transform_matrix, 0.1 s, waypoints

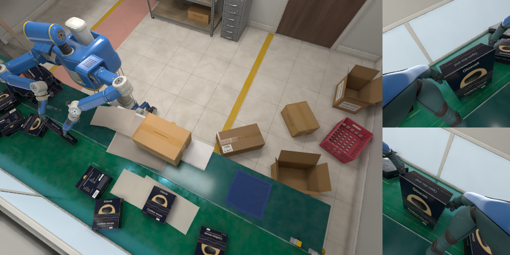R 454 72 946, -1 30 -95, 100 3 0, 96, tips 15 -12 123, 21 103 124, 4 106 125. L 455 259 947, -1 -31 -95, -100 3 0, 96, tips 15 12 123, 21 -106 124, 4 -106 125. Base. Camera 512 1301 2130, -35 -25 -90, -50 87 -5
right matrix: -0.031 0.999 -0.011 0.454 0.952 0.033 0.303 0.072 0.303 -0.001 -0.953 0.946; gripper: 0.096; thumb: 0.015 -0.012 0.123; index: 0.021 0.103 0.124; middle: 0.004 0.106 0.125
left matrix: -0.033 -0.999 -0.005 0.455 -0.952 0.033 -0.305 0.259 0.305 -0.005 -0.952 0.947; gripper: 0.096; thumb: 0.015 0.012 0.123; index: 0.021 -0.106 0.124; middle: 0.004 -0.106 0.125
base: 0.000 0.000 0.000

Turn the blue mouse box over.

right matrix: -0.050 0.999 -0.017 0.450 0.951 0.053 0.305 0.074 0.305 -0.001 -0.952 0.943; index: 0.027 0.103 0.124
left matrix: -0.051 -0.999 -0.010 0.450 -0.950 0.052 -0.309 0.255 0.309 -0.006 -0.951 0.944; index: 0.026 -0.106 0.124
